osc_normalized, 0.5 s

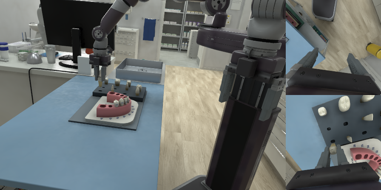R 482 -477 103, 1 0 -100, -69 73 0, 24. L 419 229 250, 0 0 -100, 0 100 0, 94. Base. Camera 873 443 439, -54 -75 -39, -82 56 8

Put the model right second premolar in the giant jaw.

[0.078, 0.317, 0.203, -0.009, 0.010, -0.539, 0.99, 0.000, 0.000, 0.000, 0.000, 0.000, 0.000, -1.00, 0.000, 0.000, 0.000]
